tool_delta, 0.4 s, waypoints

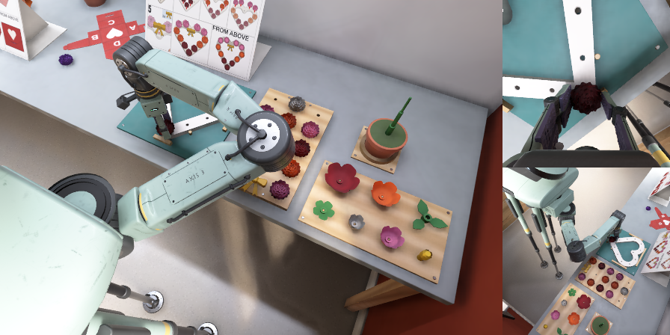R -259 716 537, 0 100 0, 31 0 -95, 50. Base. Camera 1590, -1 87 49, 100 1 0

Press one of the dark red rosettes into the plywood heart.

R500500517500500500493 B500500500
